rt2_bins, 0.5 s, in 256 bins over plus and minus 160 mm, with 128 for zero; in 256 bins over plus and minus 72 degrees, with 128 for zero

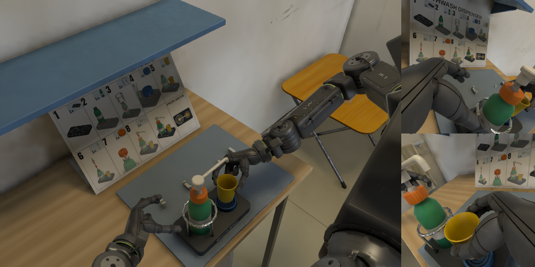R 398 -7 112, -17 86 -47, 98 20 0, 45, tips 12 9 104, 20 66 105, 5 66 105, -8 35 47, -18 35 43. L 436 173 166, -27 -84 -48, -95 31 0, 78, tips 13 6 104, 20 -84 106, 5 -85 105, -9 -34 56, -18 -32 50. Base. Camera 121 422 800, 46 -55 -70, -78 -62 -3

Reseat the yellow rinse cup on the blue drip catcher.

0 127 128 109 126 128 128 160 128 128 128 128 128 128 128 128 128 128 128 128 128 128 128 128 128 128 128 128 128 9 128 128 128 128 128 128 128 128 128 128 128 128 128 128 128 128 128 128
